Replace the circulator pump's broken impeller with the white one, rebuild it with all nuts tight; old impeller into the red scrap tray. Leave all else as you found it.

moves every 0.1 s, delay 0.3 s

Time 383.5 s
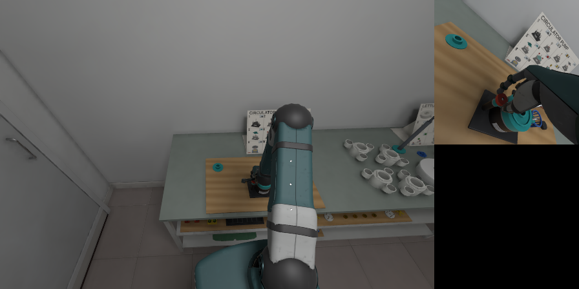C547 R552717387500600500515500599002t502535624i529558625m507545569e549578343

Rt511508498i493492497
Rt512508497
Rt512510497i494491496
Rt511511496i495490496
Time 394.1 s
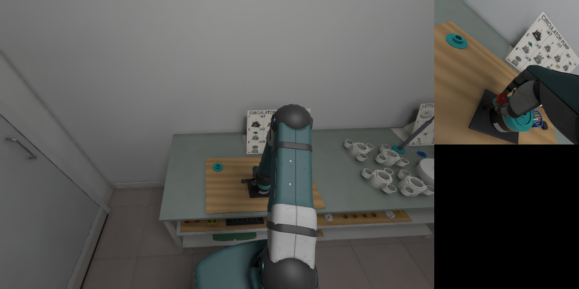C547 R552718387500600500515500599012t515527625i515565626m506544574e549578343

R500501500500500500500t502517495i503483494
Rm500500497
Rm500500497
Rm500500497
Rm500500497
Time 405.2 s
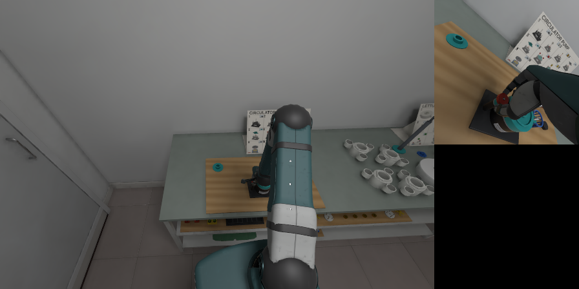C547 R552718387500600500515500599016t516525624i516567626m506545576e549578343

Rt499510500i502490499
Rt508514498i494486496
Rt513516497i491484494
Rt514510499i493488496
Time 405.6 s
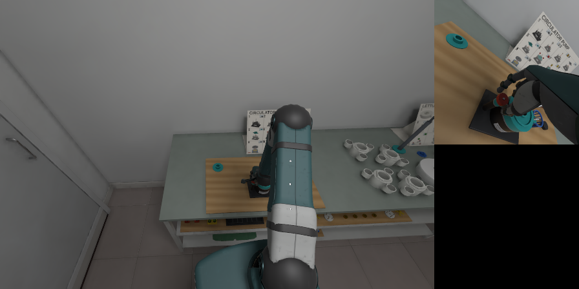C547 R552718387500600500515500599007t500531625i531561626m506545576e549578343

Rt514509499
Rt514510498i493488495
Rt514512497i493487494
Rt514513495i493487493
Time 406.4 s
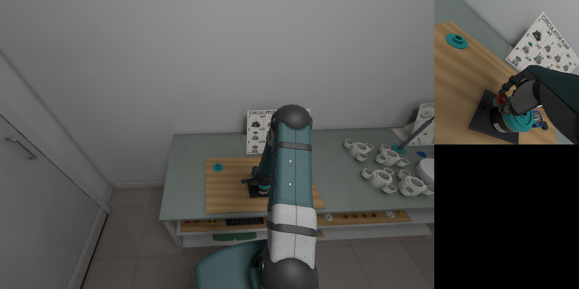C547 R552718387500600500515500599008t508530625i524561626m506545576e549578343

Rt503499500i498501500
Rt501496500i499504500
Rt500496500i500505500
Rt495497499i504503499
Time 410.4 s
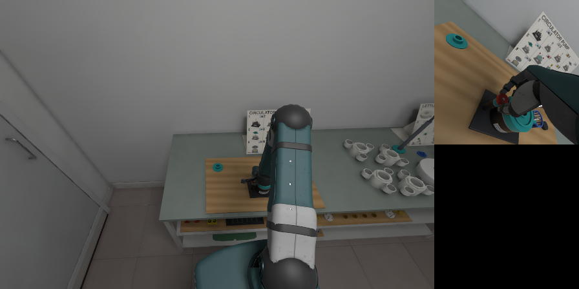C547 R552718387500600500515500599009t511529625i521562626m506545576e549579343

Rt501496500i500505500
Rt499496500
Rt494497500i505502500
Rt487501500i511498500
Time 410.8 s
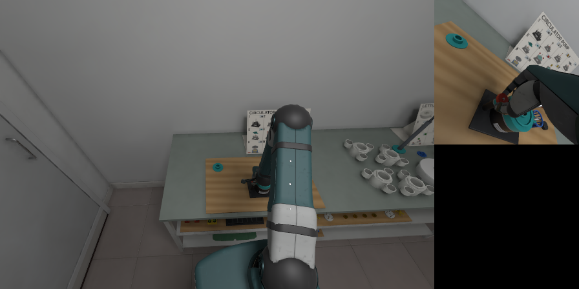C547 R552718387500600500515500599012t517527625i515564626m506545576e549579343

Rt484506500i515494500
Rt488509499i512492499
Rt497510499i504491499
Rt507513499i496487497
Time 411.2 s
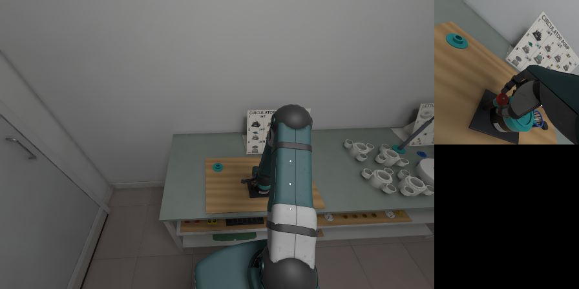C547 R552718387500600500515500599016t508525625i523566626m506545576e549579343

Rt512515498i491484495
Rt514510499i492488496
hold
Rt514510498
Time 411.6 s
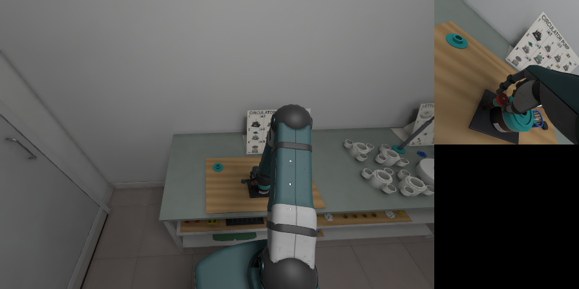C547 R552718387500600500515500599001t502534624i530557625m506545576e549578343

Rt513512496i494487494
Rt513513496i493487494
Rt513515495
Rt513516495i494485494
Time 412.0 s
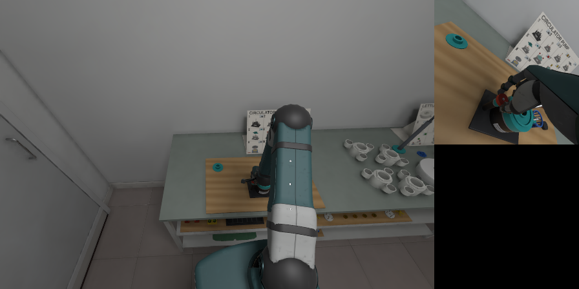C547 R552718387500600500515500599005t505532625i527559626m506545576e549578343

hold
Rt510518494
Rt503500499i498501499
Rt502497499i498504499
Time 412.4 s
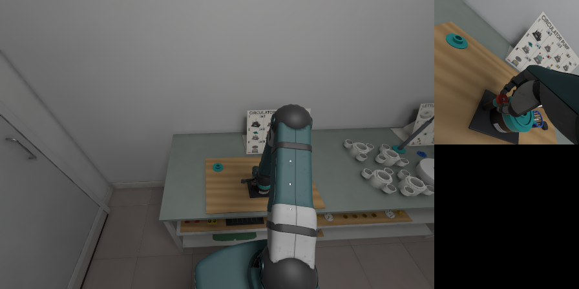C547 R552718387500600500515500599010t512529625i519562626m506545576e549578343

Rt501496499i499505499
Rt497497500i502503500
Rt490500500i509500500
Rt485504500i514496500
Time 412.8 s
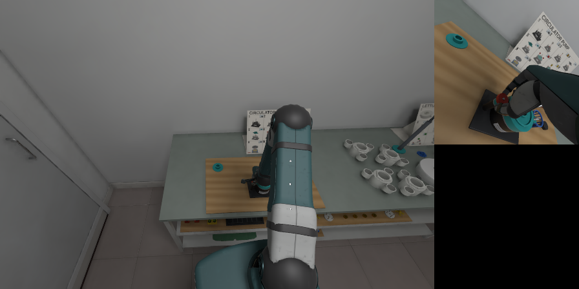C547 R552718387500600500515500599014t516526624i515565625m506545576e549579343

Rt485508500i514493500
Rt492509500i507491500
Rt503512499i499488498
Rt511515498i492484496
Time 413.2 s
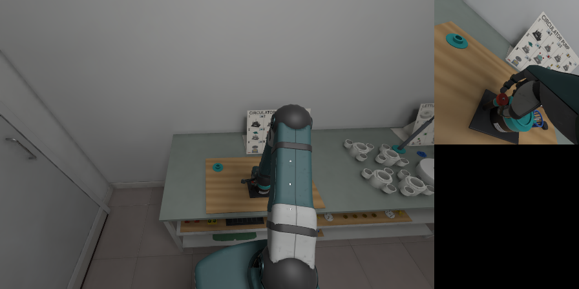C547 R552718387500600500515500599014t505526624i526565625m506545576e549579343

Rt513515498i492485495
Rt514509499i493488496
hold
Rt515510497i493488494
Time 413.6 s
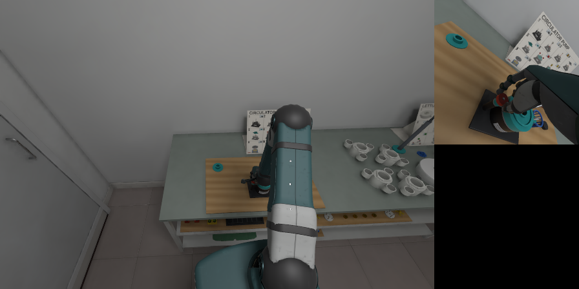C547 R552718387500600500515500599000t502535624i529557625m506545576e549579343

Rt514512496i492488494
Rt514513495
Rt514515495i493486494
Rt513517495i495485494
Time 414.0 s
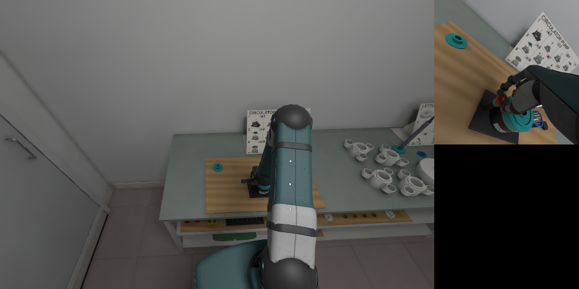C547 R552718387500600500515500599004t505532625i527558626m506545576e549578343

hold
Rt509518494
Rt503498500i498502500
Rt501495499i498505500
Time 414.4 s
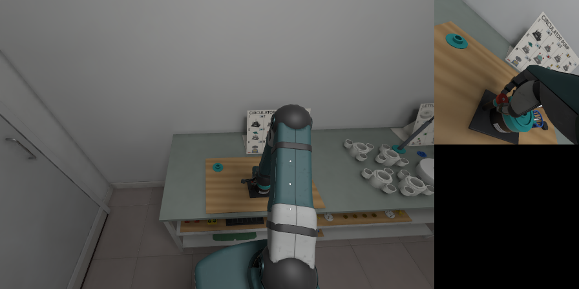C547 R552718387500600500515500599010t513529625i518562626m506545576e549579343

Rt499496500i500505500
Rt493498500i506502500
Rt487503500i513498500
Rt484507500i515493500
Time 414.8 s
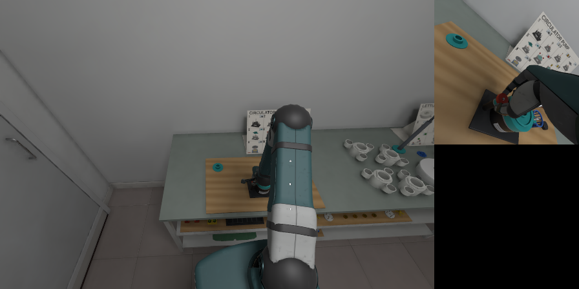C547 R552718387500600500515500599015t516526625i515566626m506545576e549579343

Rt489509499i511492499
Rt499511499i502490498
Rt509514498i494486496
Rt513515498i491484495
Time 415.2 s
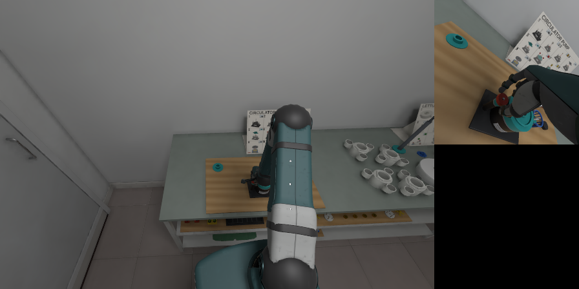C547 R552718387500600500515500599011t502528625i529563626m506545576e549579343

Rt514509499i493488496
Rt514509499i493488496
Rt514510498i493488495
Rt514512496i493488494
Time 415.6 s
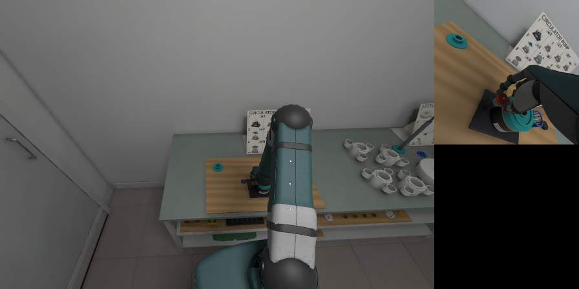C547 R552718387500600500515500599001t502535624i529557625m506545576e549579343

Rt514513496i493487494
Rt514515495i493486494
hold
Rt512517494i496484494
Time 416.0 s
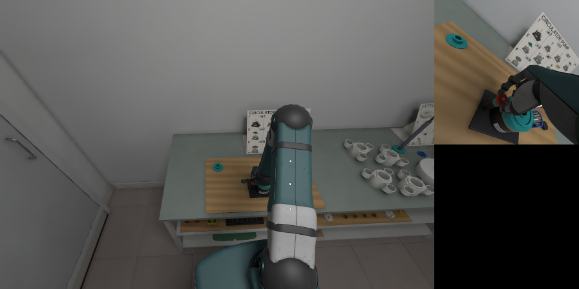C547 R552718387500600500515500599006t506531625i526559626m506545576e549578343

Rt510518494
Rt504499499i496502499
Rt502496500i497505500
hold
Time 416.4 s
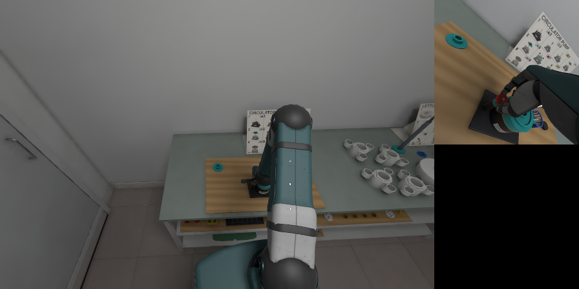C547 R552718387500600500515500599010t514528625i518562626m506545576e549578343

Rt496497500i504503500
Rt489501500i510499500
Rt485505500i515495500
Rt486508500i513493500
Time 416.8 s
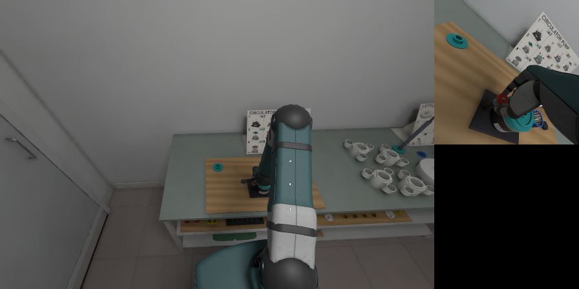C547 R552718387500600500515500599016t516525625i515566626m506545576e549579343

Rt495509499i506491499
Rt505513499i497488497
Rt512516498i492484495
Rt514510499i492488496
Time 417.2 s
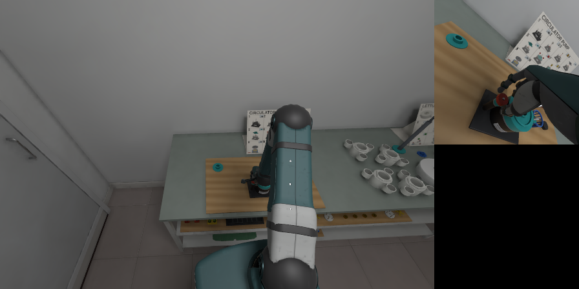C547 R552718387500600500515500599009t500529625i531562626m506545576e549579343

hold
Rt514510498i493488495
Rt513512497i493488495
Rt513513496i493487494
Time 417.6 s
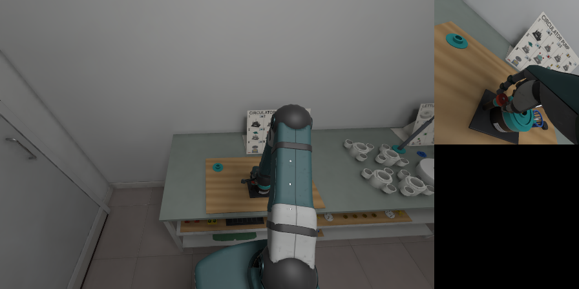C547 R552718387500600500515500599002t503534625i528557626m506545576e549578343

Rt513514495
Rt513516494i495485493
Rt512517494i496484494
hold
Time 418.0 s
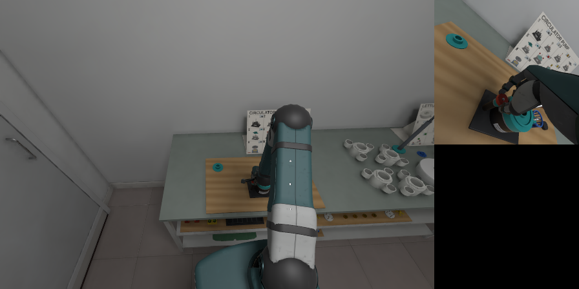C547 R552718387500600500515500599008t508530625i523561626m506545576e549578343

Rt504517495i499484495
Rt502510497i500490497
Rt501500499i499500499
Rt502495500i499505500
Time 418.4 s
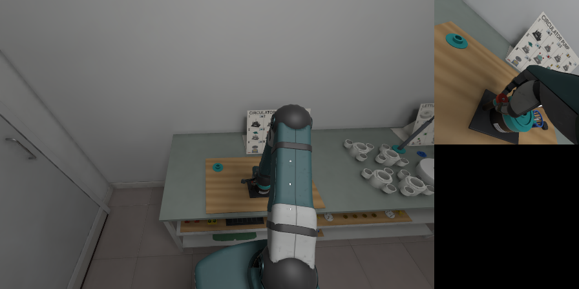C547 R552718387500600500515500599010t516529625i517563626m506545576e549579343

hold
Rt501497500i500503500
Rt499499500
Ri501501500
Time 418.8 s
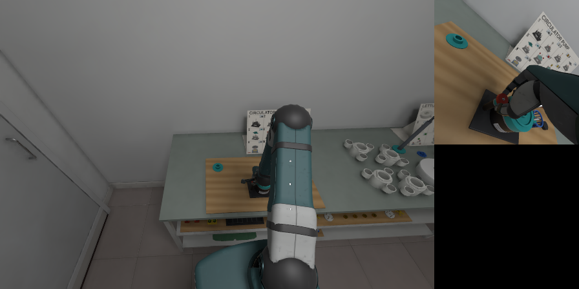C547 R552718387500600500515500599015t516526624i515566626m506545576e549579343

Rt500501500i500501500
Rt499501500m500499499
Ri499501500
Rt499503500i499497500
Rt500505500i500494500m500499499
Rt500505500i500494500
Rt500502500i501493500
Rt500505499i501494498
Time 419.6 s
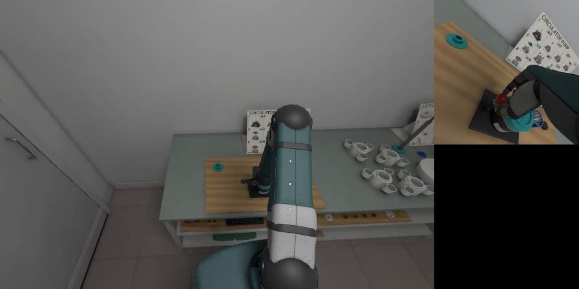C547 R552718387500600500515500599016t515525624i515568626m506544575e549578343

Rt501511497i502489496m500500497
Rt501517495i502484494
Rm500500497
Rt501516495i502484495m500500497
Rm500500497
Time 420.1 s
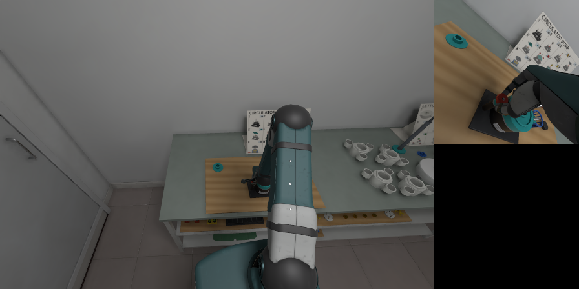C547 R552718387500600500515500599010t515528625i516563626m506543573e549578343

Rm500500497
hold
Ri503483495m500500497
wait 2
Rm500500497
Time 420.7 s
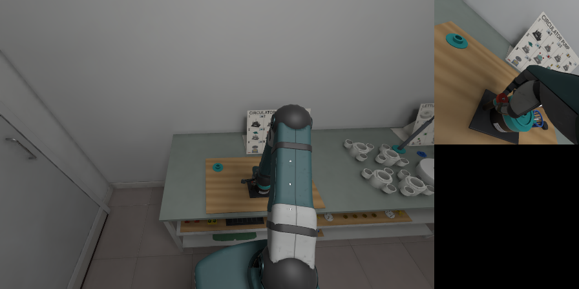C547 R552718387500600500515500599010t515529624i515563625m506544568e549579343

hold
hold
Rm500501498
hold
hold
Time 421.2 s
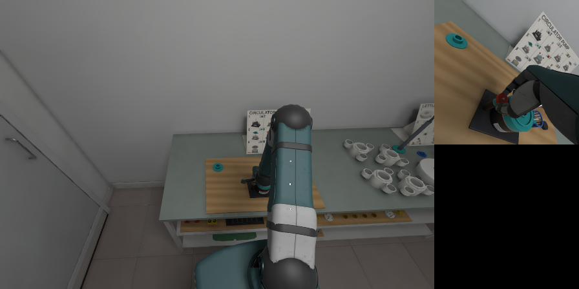C547 R552718387500600500515500599010t515529624i516563626m506544564e549579343

Rt501513496i502488496m500500501
Rt500499500i500501500m500499503
Rt499495500i500505500
Rt495496500i505504500m500500503
Rt489500500i511500500m500500503
Rt486505500i514495500
Rt487507500i511493500m500500502
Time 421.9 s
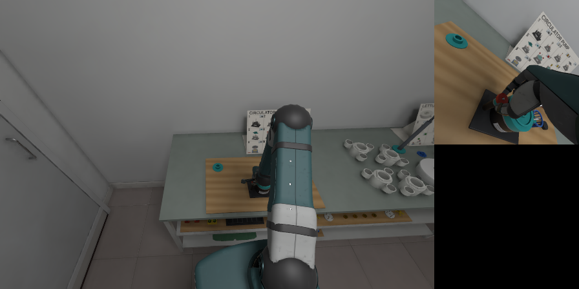C547 R552718387500600500515500599013t515527624i516565626m506544565e549579343

Rt496510500i504491499
Rt506513499i496487497m500500501
Rt513516498i492484495m500500501
Rt515510499
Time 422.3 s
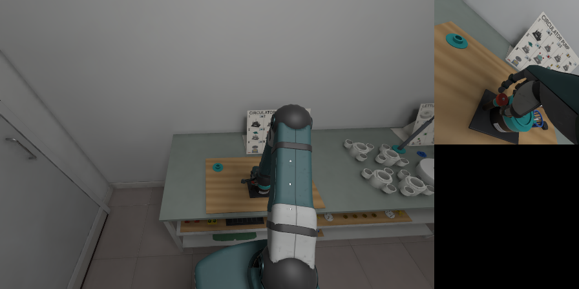C547 R552718387500600500515500599010t501528624i530563626m506544568e549578343

Ri493488496m500500501
Rt514510498i493488495
Rt514512497i493487495
Rt514513495i493487494
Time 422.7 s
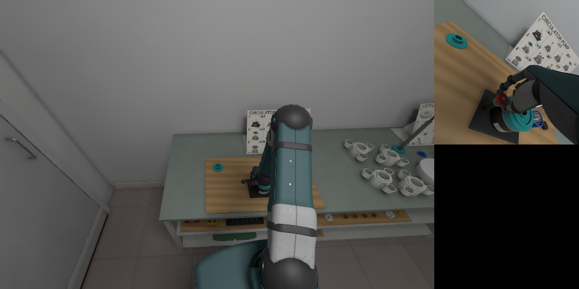C547 R552718387500600500515500599001t502535624i529557625m506544569e549579343

Rt514515495i493486494
Rt513516494
Rt512517494i496484494
hold
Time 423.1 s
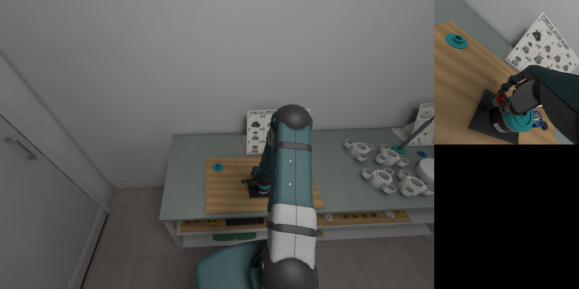C547 R552718387500600500515500599006t506531625i525560626m506544570e549578343

Rt505500500i496501500m500500501
Rt504497500i497504500
Rt503496500i498505500
Rt498497499i501503499
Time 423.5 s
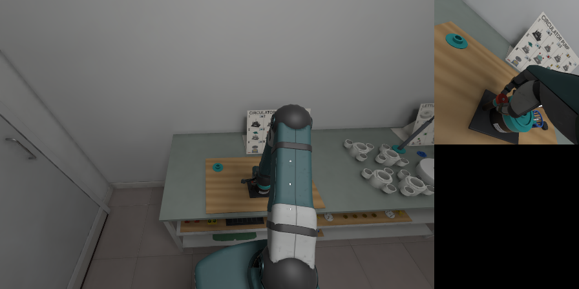C547 R552718387500600500515500599010t514528625i518562626m506544570e549579343

Rt491499500i508501500
Rt485504500i513497500
Rt485507500i514493500
Rt491509499i508492499
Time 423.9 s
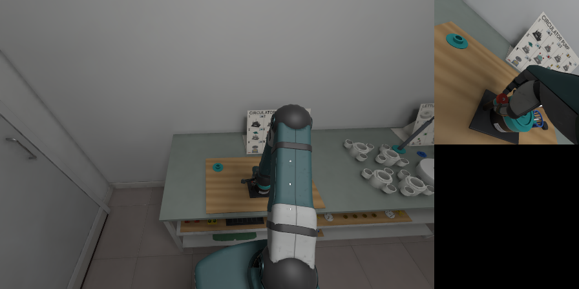C547 R552718387500600500515500599016t517525625i516567626m506544570e549578343

Rt502512499i500489498
Rt510515498i493485496
Rt513515498i492484495
Rt514510499i493488496
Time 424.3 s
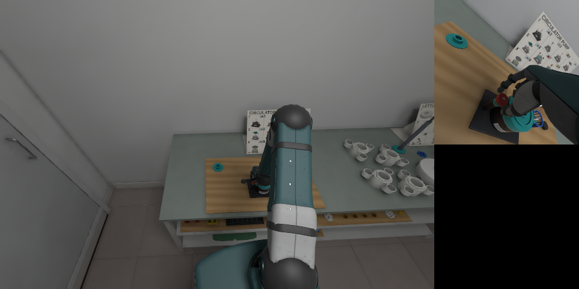C547 R552718387500600500515500599008t500530624i531561626m506544570e549579343

Rt514510498i493488495
Rt514511497
Rt514513496i493487494
Rt514514496i493486494
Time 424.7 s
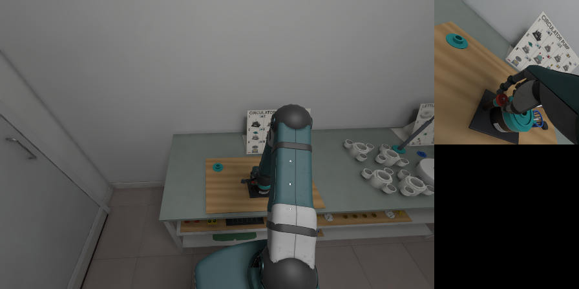C547 R552718387500600500515500599002t503534625i529557626m506544570e549578343

Rt514515495i493486494
Rt514516495
Rt512518494i497484494
hold
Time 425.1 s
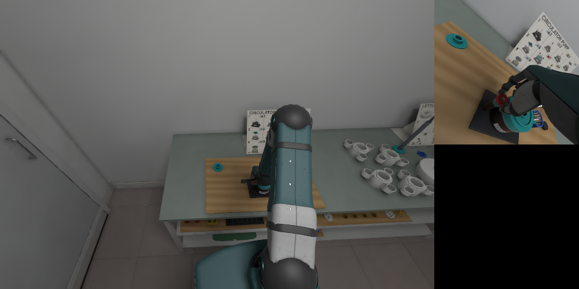C547 R552718387500600500515500599007t507531625i524561626m506544570e549578343

Rt504498500i497502500
Rt504496500i499505500
Rt502496500
Rt495498500i505502500
